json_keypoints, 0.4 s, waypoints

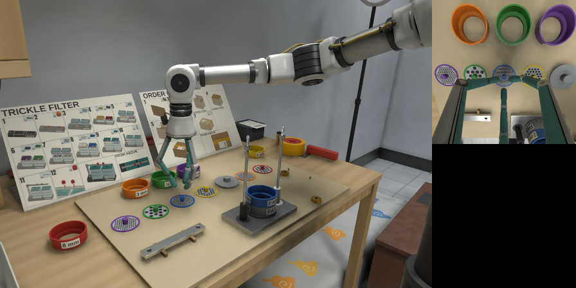R 620 -87 892, 0 0 -100, -72 -70 0, 26, tips 0 -19 199, 17 9 200, -17 9 200. Base. Camera 117 557 1301, 49 -80 -33, -85 -53 2
{"arm": {"points": [620.5, -87.3, 1012.2, 636.7, -71.1, 892.3, 603.9, -102.8, 892.2], "thumb": [0.0, -19.3, 199.2], "index": [16.9, 9.3, 199.5], "middle": [-16.6, 9.2, 199.6]}, "base": [0.0, 0.0, 0.000]}

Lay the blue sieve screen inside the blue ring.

{"arm": {"points": [620.2, -87.9, 979.9, 635.4, -72.8, 859.9, 604.7, -102.4, 859.8], "thumb": [0.0, -17.3, 199.2], "index": [13.9, 8.3, 199.5], "middle": [-13.6, 8.2, 199.6]}, "base": [0.0, 0.2, 0.000]}
